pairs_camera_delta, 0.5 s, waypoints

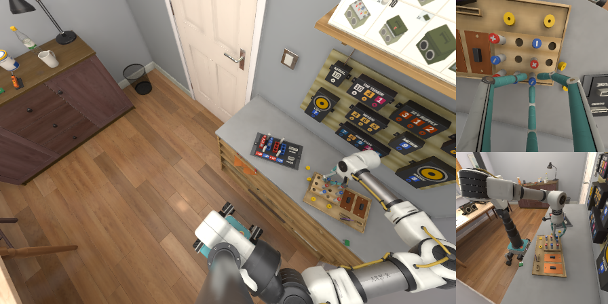R 560 151 1002, 1 40 92, -59 -74 33, 27, tips 0 -19 200, 17 10 200, -17 10 199. Base. Camera 1046, -1 -40 -92

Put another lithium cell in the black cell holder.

position x=+0 y=+1 z=+2 rotation rx=+0.0 ry=-0.1 rz=+0.0 grip=-13 thumb thumb_x=+0 thumb_y=+9 thumb_z=+0 index index_x=-6 index_y=-4 index_z=+0 middle middle_x=+5 middle_y=-3 middle_z=+0 | base forward=+0 left=+0 turn_left=+0.0
